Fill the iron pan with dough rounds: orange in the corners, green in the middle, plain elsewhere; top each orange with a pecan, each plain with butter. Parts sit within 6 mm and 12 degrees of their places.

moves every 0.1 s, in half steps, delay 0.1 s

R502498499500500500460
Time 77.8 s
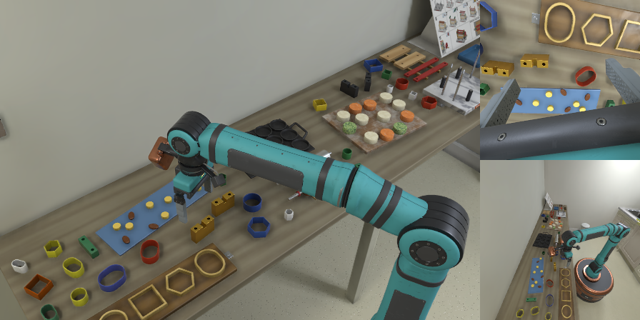C542 R470737471500600500452500412110

R511500508500500500460
R527502519500500500462
R554506541
R580510563500498500500
R602514581
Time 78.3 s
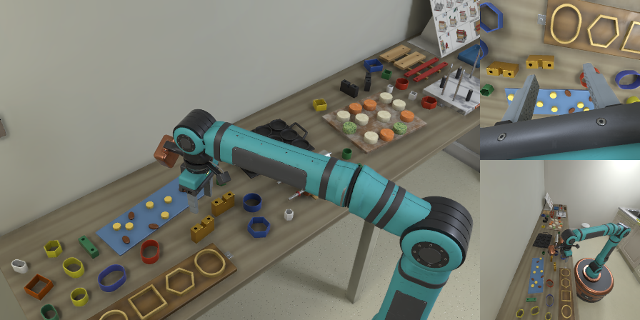C542 R475738475500600500452500412057

R614516591500496500500
R620518594
R622520596502496499500
R623520595502496499500
R623520596502494499500
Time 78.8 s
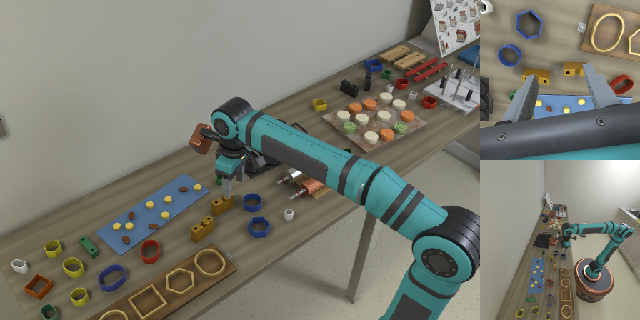C542 R499742494500600499454499411057

R622520596
R623520599502494499500
R623520597
R624520597502496499500
R622520596502496499500
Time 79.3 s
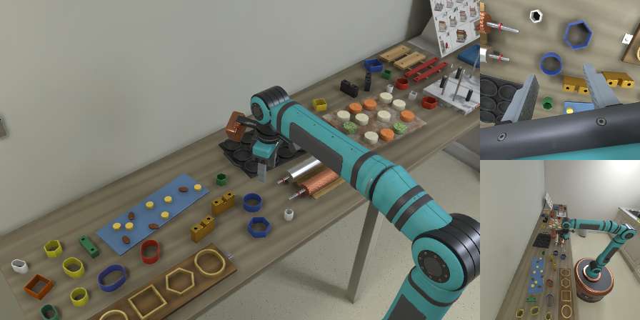C542 R522747513499600499457499410057

R623520598502494499500
R622522597
R623522597501494497500
R622522598
R622522596501496497500
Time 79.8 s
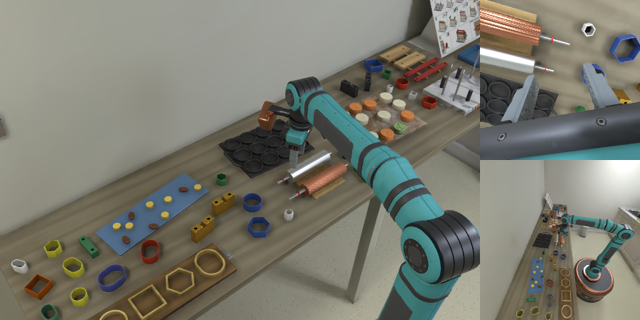C542 R545751532499600500460499408057

R622524597502496499500
R623524597502494499500
R623524597
R621524596501494497500
R622526597
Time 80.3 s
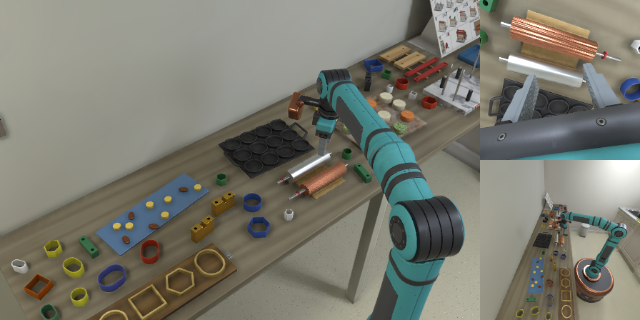C542 R569756552499600500463499407057

R621526595501496497500
R622526596502496499500
R622528596500496500500
R620528595500494500500
R620530596
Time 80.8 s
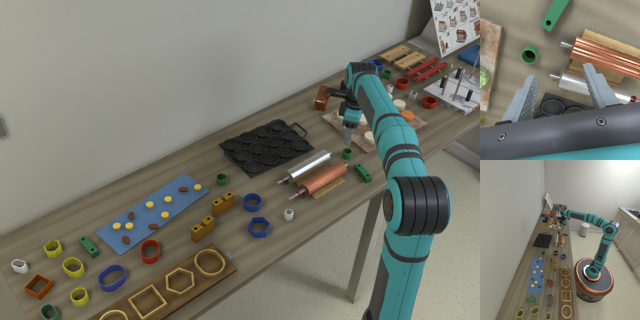C542 R592762571499600500465499406057

R619532594501494497500
R620532595
R618534594501496497500
R619538594502496499500
R616544591502496499500
